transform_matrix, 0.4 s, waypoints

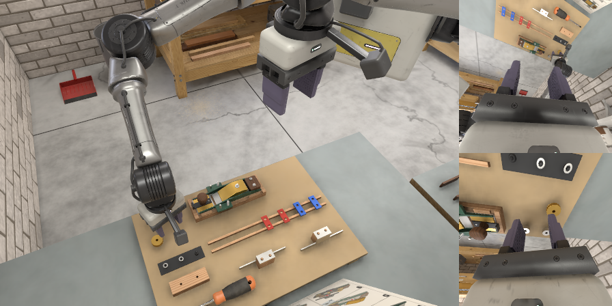R 553 -214 88, -1 0 -100, 96 -28 -1, 43. L 439 -1 502, 0 0 -100, 93 -36 0, 52. Base. Camera 807 115 808, -56 -33 -76, -52 86 0
right matrix: 0.279 0.960 -0.009 0.553 0.960 -0.279 -0.003 -0.214 -0.006 -0.007 -1.000 0.088; gripper: 0.043
left matrix: 0.360 0.933 0.002 0.439 0.933 -0.360 0.004 -0.001 0.004 0.000 -1.000 0.502; gripper: 0.052
base: 0.000 0.000 0.000

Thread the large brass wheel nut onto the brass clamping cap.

right matrix: 0.337 0.942 0.001 0.587 0.942 -0.337 -0.009 -0.228 -0.009 0.004 -1.000 0.053
left matrix: 0.360 0.933 0.002 0.439 0.933 -0.360 0.003 -0.001 0.004 0.000 -1.000 0.502
